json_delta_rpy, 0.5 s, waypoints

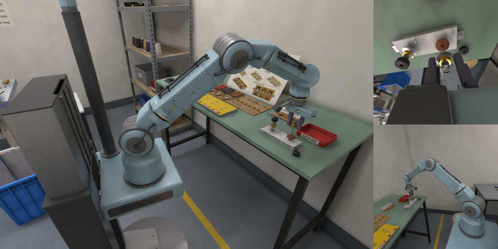R 672 -84 948, 0 0 -100, 20 -98 0, 33. Base. Camera 24 -607 1386, 29 81 -52, 93 -36 -3

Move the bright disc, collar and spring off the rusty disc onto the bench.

{"arm": {"position": {"x": -5.6, "y": -1.7, "z": 8.6}, "grip": 0.39}, "base": {"forward": 0.1, "left": 0.0, "turn_left": 0.0}}
